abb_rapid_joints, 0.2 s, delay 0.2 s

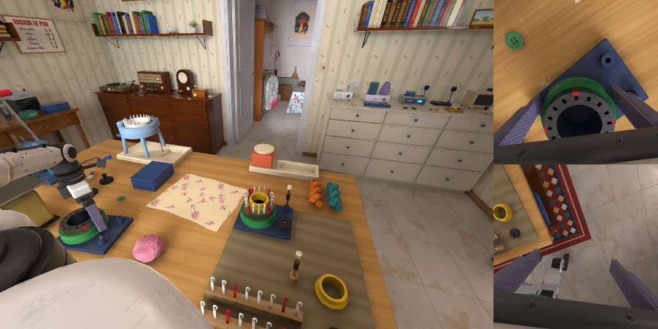R joints 129 46 -101 93 -62 106 -132, 432 -251 384, 0 0 -100, 0 -100 0, 128. L joints 92 109 -116 51 105 -72 -54, 93 799 47, 0 0 -100, 11 -99 0, 124. Torso joints 384. Base. Head 46 32. Camera 133 64 575, 59 61 -52, 72 -70 0
T_ROB_R: MoveAbsJ [129.3,46.4,-101.0,93.1,-61.8,106.1,-131.8], vmax, fine, tool0;
T_ROB_R: g_MoveTo 128.0;
T_ROB_L: MoveAbsJ [92.3,108.6,-115.9,50.6,105.0,-71.5,-54.2], vmax, fine, tool0;
T_ROB_L: g_MoveTo 124.4;
Set_torso [383.6];
Set_base [0.0,0.0,0.0];
Set_head [45.7,31.6];

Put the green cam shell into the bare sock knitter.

T_ROB_R: MoveAbsJ [129.3,46.3,-101.0,93.1,-61.8,106.1,-131.8], vmax, fine, tool0;
T_ROB_L: MoveAbsJ [93.3,107.9,-118.7,49.6,106.3,-70.3,-54.8], vmax, fine, tool0;
T_ROB_L: g_MoveTo 120.4;
Set_head [45.6,31.7];
